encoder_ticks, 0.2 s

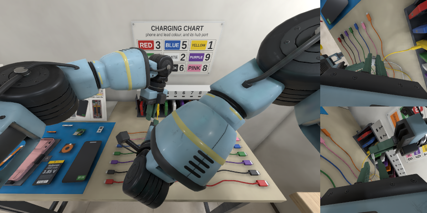R joints 148 -6 -122 122 -139 97 -112, 497 22 118, 96 -2 -28, 26 -34 91, 24. L joints 135 1 -103 56 -66 105 -76, 552 42 117, -25 20 -95, 73 -61 -32, 12. Torso joints 361. Base. Head 0 37. Camera 217 0 426, 80 0 -61, 0 -100 0
3736,1981,659,3433,461,3154,774,24,3582,2060,872,2689,1296,3248,1180,12,361,0,0,2048,2048,2472

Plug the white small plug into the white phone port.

3751,1965,619,3431,426,3135,738,24,3582,2060,872,2689,1296,3247,1181,0,361,0,0,2048,2048,2472
